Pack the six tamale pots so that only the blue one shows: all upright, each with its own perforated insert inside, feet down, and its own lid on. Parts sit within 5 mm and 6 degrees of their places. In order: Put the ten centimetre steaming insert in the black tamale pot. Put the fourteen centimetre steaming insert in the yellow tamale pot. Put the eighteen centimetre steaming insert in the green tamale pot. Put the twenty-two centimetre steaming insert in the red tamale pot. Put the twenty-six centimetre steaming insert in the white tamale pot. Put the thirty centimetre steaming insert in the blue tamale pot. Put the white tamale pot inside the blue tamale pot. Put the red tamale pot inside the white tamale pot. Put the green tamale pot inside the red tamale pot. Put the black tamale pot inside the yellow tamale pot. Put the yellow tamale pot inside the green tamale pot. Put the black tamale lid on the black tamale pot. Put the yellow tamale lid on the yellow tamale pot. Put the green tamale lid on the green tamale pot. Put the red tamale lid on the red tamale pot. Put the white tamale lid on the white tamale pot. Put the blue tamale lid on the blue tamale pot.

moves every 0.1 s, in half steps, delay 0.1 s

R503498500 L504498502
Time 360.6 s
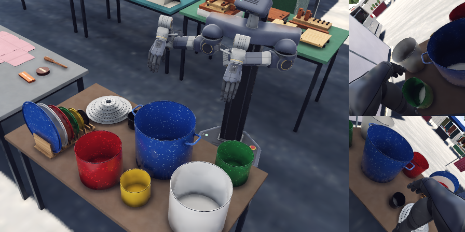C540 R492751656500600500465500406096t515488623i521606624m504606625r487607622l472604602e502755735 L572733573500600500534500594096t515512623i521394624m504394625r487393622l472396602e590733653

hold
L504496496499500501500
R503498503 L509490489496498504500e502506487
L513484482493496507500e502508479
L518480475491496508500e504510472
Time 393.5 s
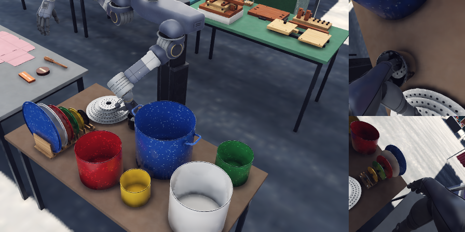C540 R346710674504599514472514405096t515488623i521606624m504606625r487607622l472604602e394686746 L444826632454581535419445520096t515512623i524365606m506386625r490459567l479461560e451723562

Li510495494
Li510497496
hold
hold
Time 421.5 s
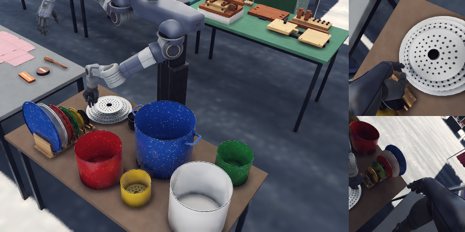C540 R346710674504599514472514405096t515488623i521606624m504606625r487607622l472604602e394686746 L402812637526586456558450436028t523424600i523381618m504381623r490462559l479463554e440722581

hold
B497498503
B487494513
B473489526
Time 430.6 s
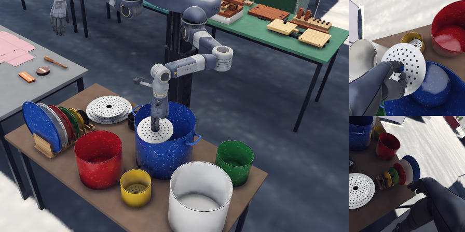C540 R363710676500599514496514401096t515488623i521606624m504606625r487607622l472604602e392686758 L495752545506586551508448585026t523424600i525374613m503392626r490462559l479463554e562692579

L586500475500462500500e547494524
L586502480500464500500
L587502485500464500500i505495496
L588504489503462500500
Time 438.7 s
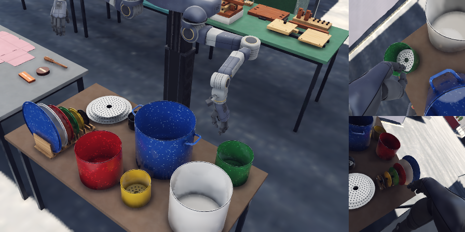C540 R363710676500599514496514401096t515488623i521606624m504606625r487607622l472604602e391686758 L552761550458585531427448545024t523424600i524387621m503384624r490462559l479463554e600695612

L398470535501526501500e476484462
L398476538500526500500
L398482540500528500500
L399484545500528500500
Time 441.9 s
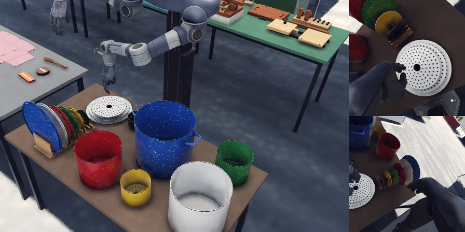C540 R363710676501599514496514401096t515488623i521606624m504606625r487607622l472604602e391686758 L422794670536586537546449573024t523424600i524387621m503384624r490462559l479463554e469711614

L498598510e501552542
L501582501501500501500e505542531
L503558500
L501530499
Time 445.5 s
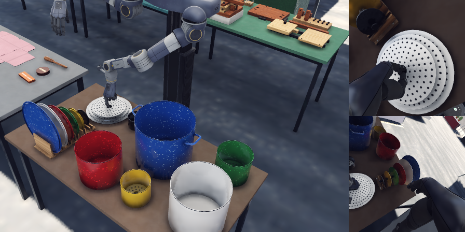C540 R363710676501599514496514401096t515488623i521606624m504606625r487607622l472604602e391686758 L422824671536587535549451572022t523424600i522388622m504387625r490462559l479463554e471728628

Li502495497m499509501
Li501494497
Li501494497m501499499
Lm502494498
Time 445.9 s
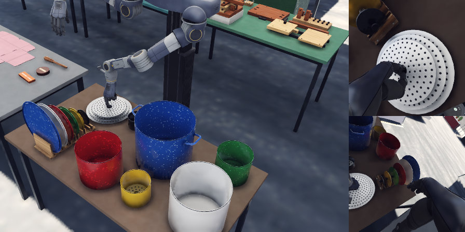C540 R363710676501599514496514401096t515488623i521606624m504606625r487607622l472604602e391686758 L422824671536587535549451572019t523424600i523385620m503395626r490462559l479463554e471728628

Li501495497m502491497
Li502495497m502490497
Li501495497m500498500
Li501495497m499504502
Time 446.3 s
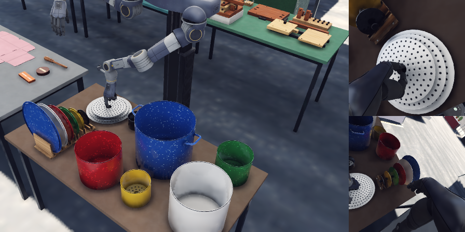C540 R363710676501599514496514401096t515488623i521606624m504606625r487607622l472604602e391686758 L422824671536586535549451572027t523424600i525380618m505384623r490462559l479463554e471728628

Li500495497
Li499495496m499505501
Li499495496m498506501
Li500495496m497507501
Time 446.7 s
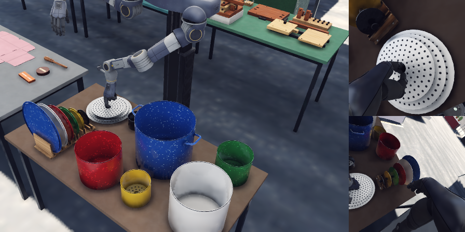C540 R363710676501599514496514401096t515488623i521606624m504606625r487607622l472604602e391686758 L422824671536586535549450572027t523424600i523376615m505389625r490462559l479463554e471728628

Li501495496m497507501
Li503495496m498506501
Li505495497m499504502
Li507495497m499502502
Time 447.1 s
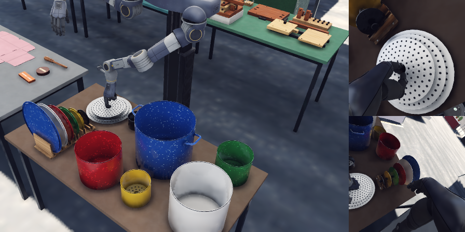C540 R363710676501599514496514401096t515488623i521606624m504606625r487607622l472604602e391686758 L422824671536586535549451572025t523424600i522377616m503392625r490462559l479463554e471728628

Li509496497m499501501
Li509496496m499501500
hold
Li504495496m497504499
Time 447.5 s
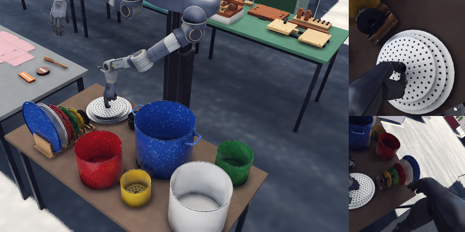C540 R363710676501599514496514401096t515488623i521606624m504606625r487607622l472604602e391686758 L422824671536586535549451572027t523424600i527377616m505388625r490462559l479463554e471728628

Li500495496m495505499
Li496495496m494506500
Li494495496m493507501
Li495495496m495507502
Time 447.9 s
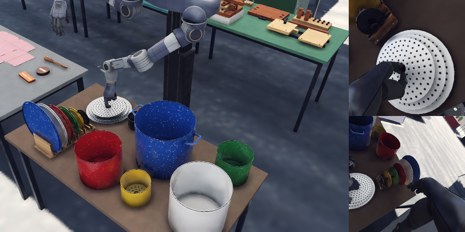C540 R363710676501599514496514401096t515488623i521606624m504606625r487607622l472604602e391686758 L422824671536587535549451572025t523424600i523378616m502390624r490462559l479463554e471728628

Li499495496m499506503
Li505495497m504504503
Li509495497m507501502
Li509495497m508498501
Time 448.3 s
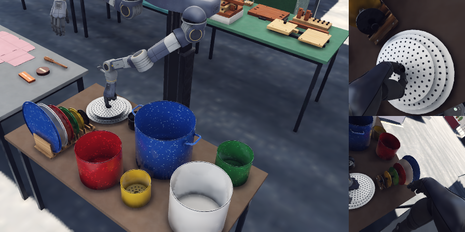C540 R363710676501599514496514401096t515488623i521606624m504606625r487607622l472604602e391686758 L422824671536587535549451572024t523424600i521377616m503393626r490462559l479463554e471728628

Li510496497m506498499
Li508496496m501498497
Li503495496m494496496
Li497495496m492498497
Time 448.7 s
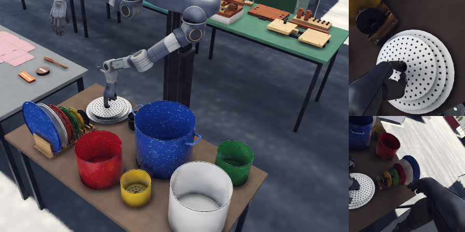C540 R363710676501599514496514401096t515488623i521606624m504606625r487607622l472604602e391686758 L422824671536586535549450572028t523424600i530375614m511387624r490462559l479463554e471728628

Li491494496m492503499
Li491495495m493510502
Li491495495m493509503
Li497495496m496506504
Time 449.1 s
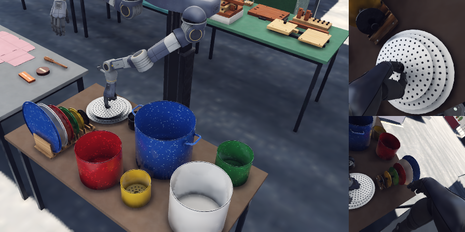C540 R363710676501599514496514401096t515488623i521606624m504606625r487607622l472604602e391686758 L422824671536586535549450572028t523424600i519373613m501389623r490462559l479463554e471728628

Li505495497m500505504
Li510495497m505505504
Li510495497m508506503
L503500500i510496496m507506501
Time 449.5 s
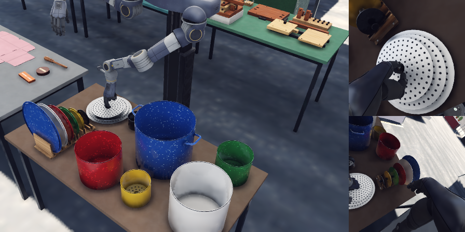C540 R363710676501599514496514401096t515488623i521606624m504606625r487607622l472604602e391686758 L422824671536587535549451572028t523424600i521373613m504390626r490462559l479463554e471728628

Li510496496m505504499
Li510496496m499500498
Li506496496m492498497
Li500495496m492499498
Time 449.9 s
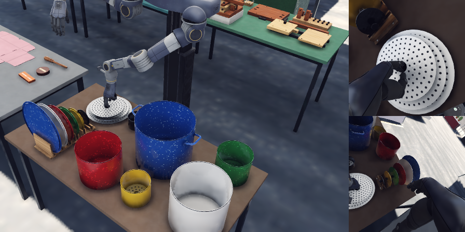C540 R362710676501599514496514401096t515488623i521606624m504606625r487607622l472604602e391686758 L422824671536586535549451572028t523424600i530374613m510389625r490462559l479463554e471728628

Li494495496m492502499
Li491495496m493507502
Li491495495m493509503
Li495495496m495506504
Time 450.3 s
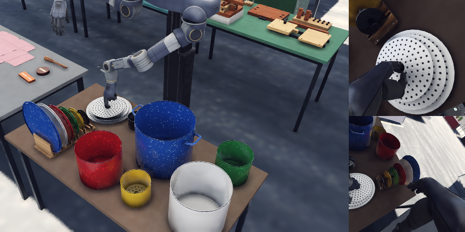C540 R363710676501599514496514401096t515488623i521606624m504606625r487607622l472604602e391686758 L422824671536587535549451572029t523424600i520372612m502389623r490462559l479463554e471728628

Li503495496m499506504
Li510495497m504504503
Lm508504502
Li510495497m508503500
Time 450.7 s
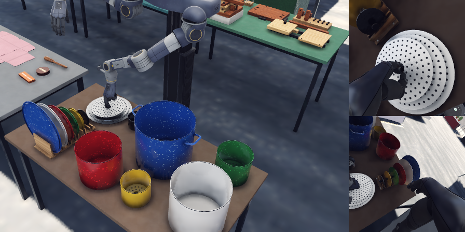C540 R363710676501599514496514401096t515488623i521606624m504606625r487607622l472604602e391686758 L422824671536587535549451572027t523424600i520373613m503391627r490462559l479463554e471728628

Li510496496m506501498
Li510496496m500497497
Li507496496m493497497
Li502493493m492500498
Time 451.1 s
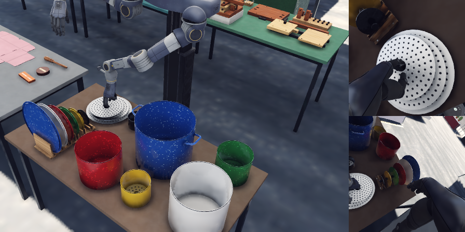C540 R362710676501599514496514401096t515488623i521606624m504606625r487607622l472604602e391686758 L422824671536587535549451572031t523424600i530371611m511387623r490462559l479463554e471728628

Li497491493m492506501
Li493489490m493511503
Li493490490m492509504
Li498495495m493507504
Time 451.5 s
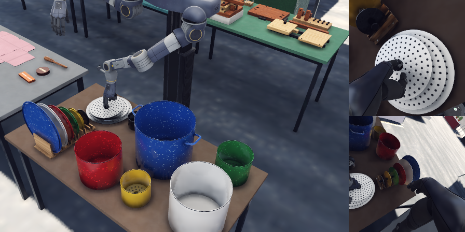C540 R363710676501599514496514401096t515488623i521606624m504606625r487607622l472604602e391686758 L422824671536586535549451572033t523424600i521365606m504387623r490462559l479463554e471728628

Li506496496m495506504
Li510496496m498507504
Li510496496m501509503
Li510495495m503511502
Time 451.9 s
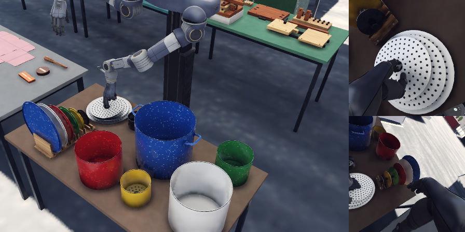C540 R363710676501599514496514401096t515488623i521606624m504606625r487607622l472604602e391686758 L422824671536587535549451572032t523424600i519367607m502388626r490462559l479463554e471728628

L503494500i511492492m504509501
L501478501i511490491
L501458501i511491491m497506500e492476486
L503440500i510491491m493506500e489464477
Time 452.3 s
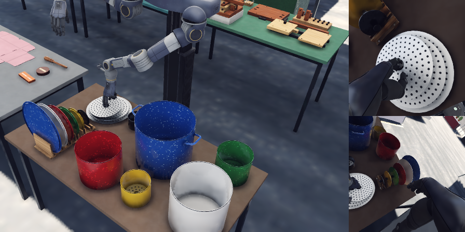C540 R362710676501599514496514401096t515488623i521606624m504606625r487607622l472604602e391686758 L422821671536587535549451572032t523424600i525365606m509389625r490462559l479463554e470727627

L503424500i510491490m492508501
L503412500i508491490m493511502
L503408500i507493492m493512503
L503416500i506495494e492454480
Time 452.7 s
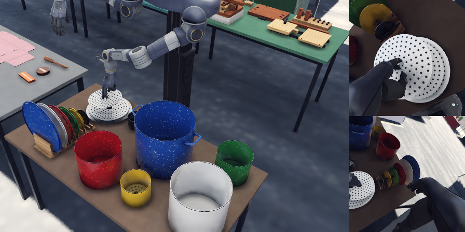C540 R363710676501599514496514401096t515488623i521606624m504606625r487607622l472604602e391686758 L422804671535587535549451572034t523424600i526364605m508387623r490462559l479463554e469719620

L503430500i506496495m493511503
L501448501i507496496m493510503
L501466501i507496496m493509503
L503482500i508496496m493509503
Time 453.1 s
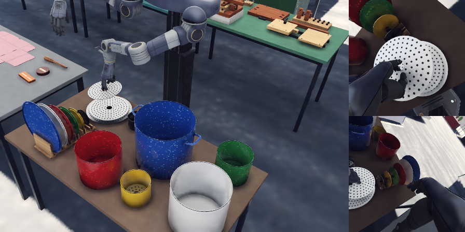C540 R363710676501599514496514401096t515488623i521606624m504606625r487607622l472604602e391686758 L422790671536587535549451572031t523424600i524367608m505389624r490462559l479463554e468711616

Li509496496m493509503
Li510496496m493510503
Li510496496m494511502
Li510496496m494511501
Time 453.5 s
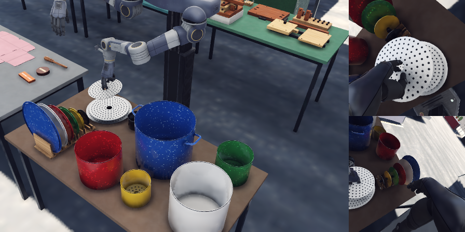C540 R363710676501599514496514401096t515488623i521606624m504606625r487607622l472604602e391686758 L422789671536586535549450572030t523424600i524369610m504390626r490462559l479463554e468711616

Li510496496m494509501
Li510496496m494507500
Li510496496m495505499
Li509496496m495503499
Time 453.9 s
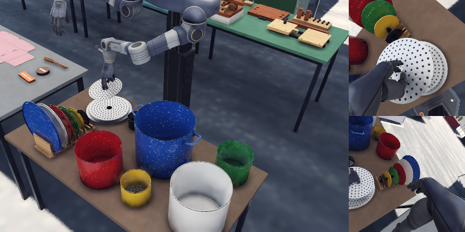C540 R363710676501599514496514401096t515488623i521606624m504606625r487607622l472604602e391686758 L422789671536586535549450572027t523424600i525372612m503392625r490462559l479463554e468711616

Lm495501500 B503503497
Li508495495m496500501 B510511489
Li508492493m496502502 B520520479
Li507490491m497504503 B530529470
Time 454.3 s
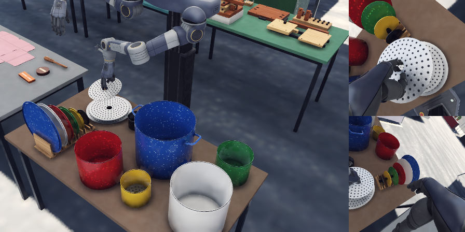C540 R363710676501599514494514401096t515488623i521606624m504606625r487607622l472604602e393686757 L422789670537587534550451571030t523424600i526371611m504388624r490462559l479463554e468711614

Li506490491m497506504 B537536463
L502500493i506490490m496509503 B542541459
Li506490490m495513503 B543542458
Lm494512502 B541539459
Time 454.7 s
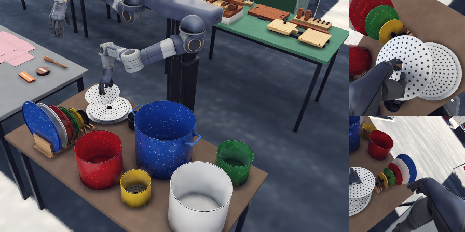C540 R364710667502599514483514403096t515488623i521606624m504606625r487607622l472604602e402685747 L423789655540586530558450565033t523424600i524367607m505386625r490462559l479463554e461711596

Li509491490m493512502 B536534463
Li511491490 B529528470
Lm493511501 B520520479
Li511493493 B510511489
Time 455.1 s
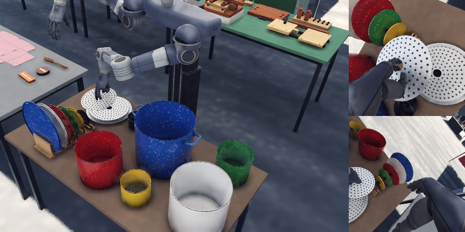C540 R363710662504599514473514405096t515488623i521606624m504606625r487607622l472604602e411686736 L421789644543586526564450558032t523424600i523367606m505388625r490462559l479463554e453711581

Li510494494
Li510494495m494513502
Li510495495m494514502
Li510494494
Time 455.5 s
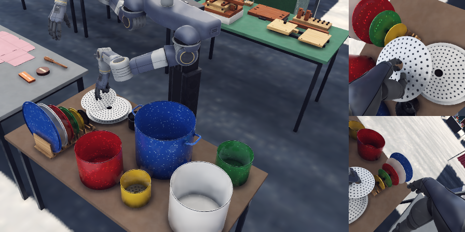C540 R364710663504599513472514405096t515488623i521606624m504606625r487607622l472604602e413686735 L421789643543587525565451558031t523424600i523367608m504390624r490462559l479463554e451711578

Li511491490
Li511490491m494509503
Lm494507503
Li511490491m494506503
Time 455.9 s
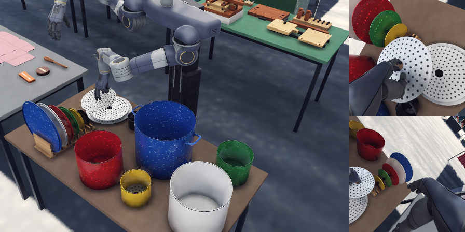C540 R364710661504599514472514405096t515488623i521606624m504606625r487607622l472604602e412686734 L421789642543586525565450558030t523424600i523368608m504390625r490462559l479463554e451711577

Li511491491
Li511491490m494511502
Li511491490m495513502
hold
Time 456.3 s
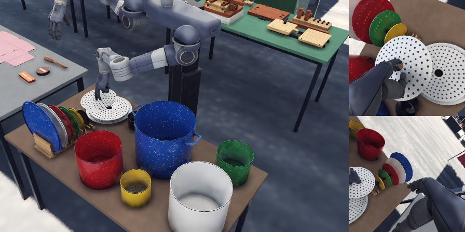C540 R364710662504599513472514405096t515488623i521606624m504606625r487607622l472604602e412686734 L421789643544586525565450558032t523424600i523367607m504388625r490462559l479463554e451711577

Lm495513502
Lm494513502
hold
hold
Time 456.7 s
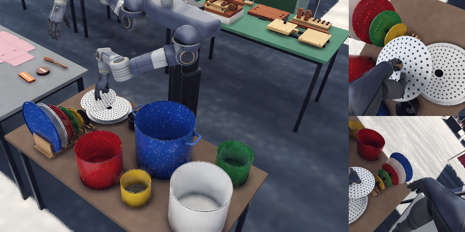C540 R364710662504599514472514405096t515488623i521606624m504606625r487607622l472604602e412686734 L421789643544586525565450558031t523424600i523367607m504389625r490462559l479463554e451711577

Lm494513501
L503494494m494513502
L505482485500498500500m494513502
L507466469500496500500m494512502
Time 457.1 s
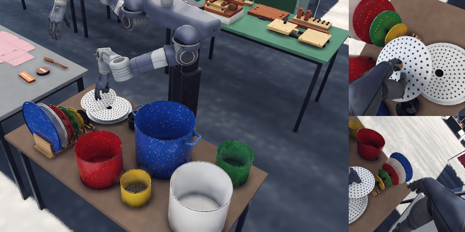C540 R364710662504599514472514405096t515488623i521606624m504606625r487607622l472604602e412686734 L421789642544586525565450558031t523424600i523367607m504390624r490462559l479463554e451711577

L509456445501492501500m494511503
L511452424501488501500m493510503e521474423
L513452408501486501500m493509503e530472415
L516454400501486501500e538472412
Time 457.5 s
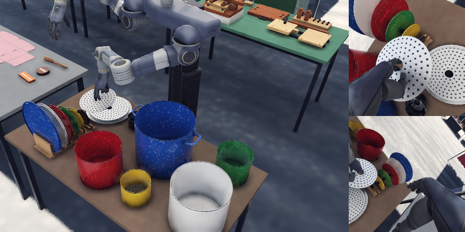C540 R364710662504599514472514405096t515488623i521606624m504606625r487607622l472604602e412686734 L422779629541586529561450562032t523424600i523367607m504389625r490462559l479463554e454707565

L516456397501486499500m494512503e548474411
L515460396501484499500m494514502e555478416
L516462394500484500500e561476421
L516466394501484501500m494514502e566476427
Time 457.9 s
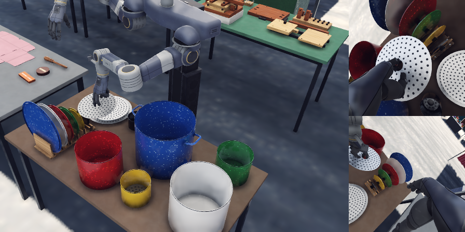C540 R364710662504599513472514405096t515488623i521606624m504606625r487607622l472604602e412686734 L425771606537586535553449568032t523424600i523366607m504389625r490462559l479463554e465701545

L515468393501484501500m494514502
L515470393500484500500
L515474390500484500500
L515478390501484501500e574488456
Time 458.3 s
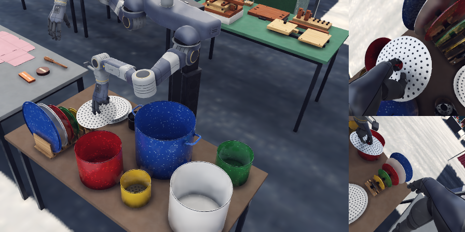C540 R364710662504599514472514405096t515488623i521606624m504606625r487607622l472604602e412686734 L428764583532586541545449573031t523424600i523367607m504390624r490462559l479463554e480697531

L515482390501484501500m494512502e568484464
L515490390500484500500e562488472
L515500396501486499500m494511503
L513510406501486501500
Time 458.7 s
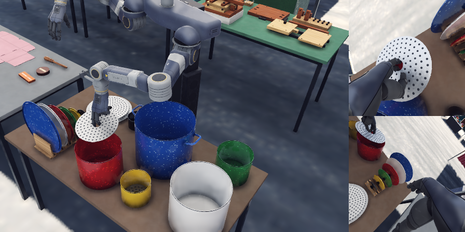C540 R364710662504599513472514405096t515488623i521606624m504606625r487607622l472604602e412686734 L430761559526585545535448577031t523424600i523367607m504390624r490462559l479463554e496694522

L511524427501488501500m493510503
L509532448500492500500m494512503
L505538470e507514499
L502534490m494514502
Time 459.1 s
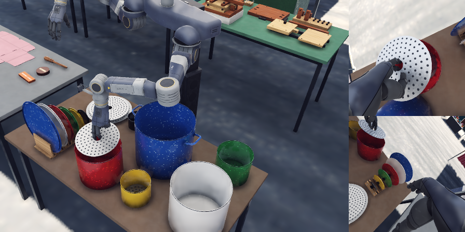C540 R364710662504599514472514405096t515488623i521606624m504606625r487607622l472604602e412686734 L432767544523584549530446579032t523424600i523366607m504388625r490462559l479463554e504698520

L501518499
Lm494514502
Lm494514502
hold
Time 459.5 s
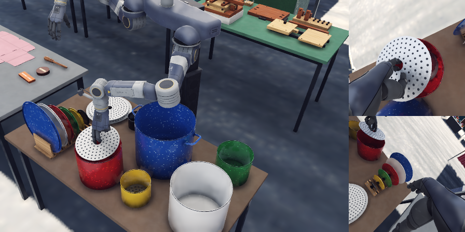C540 R364710662504599514472514405096t515488623i521606624m504606625r487607622l472604602e412686734 L432771544523584548530447579031t523424600i523367607m504390625r490462559l479463554e504700520

L503500506i506494494m496508501
L495508524m498504501
L490520536499500501500i506494495
L493538528i506495495
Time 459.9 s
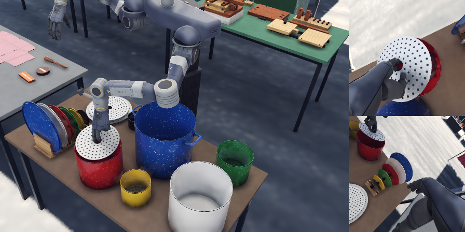C540 R364710662504599514472514405096t515488623i521606624m504606625r487607622l472604602e412686734 L431772547523585548530447579031t523424600i523367607m505389624r490462559l479463554e503700520

L498554513e486524508
L501562504i506495495
L503568500i506497498m497505501
L503578500i506499500
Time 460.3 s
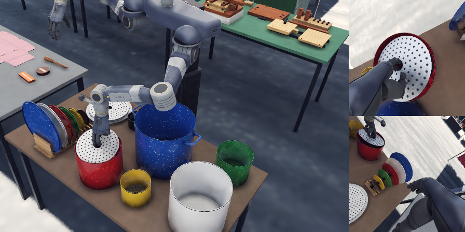C540 R364710662504599514472514405096t515488623i521606624m504606625r487607622l472604602e412686734 L430784550523585548530447579032t523424600i523367606m505389624r490462559l479463554e500706522

L503588500i506500500e490544515
L503594500i506498498e487544518
L501594499i506495496e487546521
L501594499e485548525
